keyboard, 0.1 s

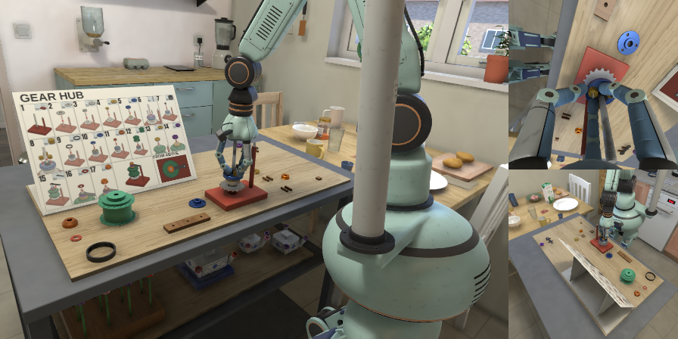R -19 355 841, -1 100 1, -55 -1 83, 21, tips 0 -19 146, 16 9 147, -16 9 147. Base. Camera 466, 3 39 92, 100 -8 0

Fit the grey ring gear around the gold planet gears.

> r3 z4 thumb 0 -7 0 index 5 3 0 middle -5 3 0
